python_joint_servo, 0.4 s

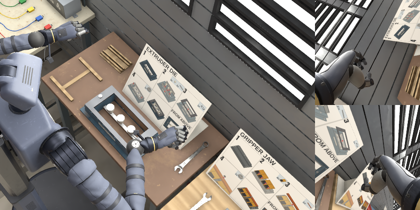R joints 8 60 -38 126 -38 -74 65, 518 -361 1054, 58 -58 -57, 74 7 67, 16, tips 17 25 106, 17 69 108, 6 43 74, -10 40 66, -21 39 60. L joints -18 61 6 128 14 -14 17, 518 317 1114, 82 0 -57, -47 57 -67, 16, tips 17 -25 107, 17 -69 108, 6 -43 74, -10 -40 66, -21 -39 60. Torso joints 798. Base. Camera -142 -777 2677, 37 33 -87, 74 -67 6
right.servo_j([0.143, 1.051, -0.669, 2.193, -0.655, -1.291, 1.134])
right.gripper.move(0.016)
right.move_thumb(0.017, 0.025, 0.106)
right.move_index(0.017, 0.069, 0.108)
right.move_middle(0.006, 0.043, 0.074)
right.move_ring(-0.010, 0.040, 0.066)
right.move_little(-0.021, 0.039, 0.060)
left.servo_j([-0.321, 1.066, 0.109, 2.238, 0.245, -0.241, 0.295])
left.gripper.move(0.016)
left.move_thumb(0.017, -0.025, 0.107)
left.move_index(0.017, -0.069, 0.108)
left.move_middle(0.006, -0.043, 0.074)
left.move_ring(-0.010, -0.040, 0.066)
left.move_little(-0.021, -0.039, 0.060)
torso.move(0.798)
base.move(0.000, 0.000, 0.000)

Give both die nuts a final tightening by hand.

finish()
